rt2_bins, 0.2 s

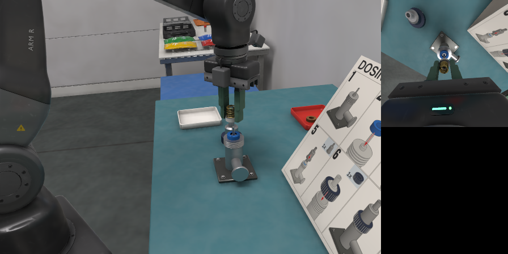R 500 -119 152, 0 0 -100, 13 -99 0, 27. Camera 16 -578 461, 56 70 -45, 76 -65 -7

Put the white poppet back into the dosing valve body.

0 131 129 120 128 128 128 254
